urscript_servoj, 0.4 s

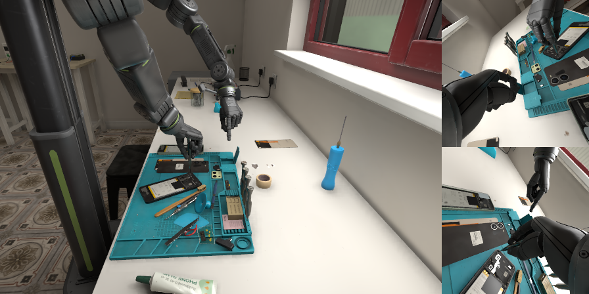R joints 23 61 -98 107 -34 -36 97, 275 -226 828, 1 1 -100, 91 42 2, 3, tips 12 32 105, 20 46 105, 5 47 105, -8 35 52, -18 33 47. L joints 58 -2 -120 53 114 -18 -45, 420 -120 842, -6 0 -100, -13 99 1, 0, tips 28 -65 79, 24 -89 104, 5 -33 54, -8 -32 49, -18 -31 46. Torso joints 924. Base. Camera 189 -866 1180, 25 86 -45, 96 -26 2
servoj([0.4070, 1.0645, -1.7041, 1.8617, -0.5896, -0.6286, 1.7001]) # right
rq_move(247) # right
set_thumb([0.012, 0.032, 0.105]) # right
set_index([0.020, 0.046, 0.105]) # right
set_middle([0.005, 0.047, 0.105]) # right
set_ring([-0.008, 0.035, 0.052]) # right
set_little([-0.018, 0.033, 0.047]) # right
servoj([1.0190, -0.0411, -2.0971, 0.9224, 1.9881, -0.3191, -0.7860]) # left
rq_move(255) # left
set_thumb([0.028, -0.065, 0.079]) # left
set_index([0.024, -0.089, 0.104]) # left
set_middle([0.005, -0.033, 0.054]) # left
set_ring([-0.008, -0.032, 0.049]) # left
set_little([-0.018, -0.031, 0.046]) # left
set_torso([0.924])
set_base([0.000, 0.000, 0.0000])

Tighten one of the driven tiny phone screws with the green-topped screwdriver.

servoj([0.3000, 0.9801, -1.6152, 1.9021, -0.4781, -0.9952, 1.8747]) # right
rq_move(255) # right
set_thumb([0.013, 0.036, 0.104]) # right
set_index([0.020, 0.044, 0.104]) # right
set_middle([0.005, 0.046, 0.105]) # right
servoj([1.0206, -0.0410, -2.0984, 0.9241, 1.9876, -0.3186, -0.7838]) # left
set_index([0.024, -0.092, 0.102]) # left
set_base([0.000, 0.000, -0.0002])
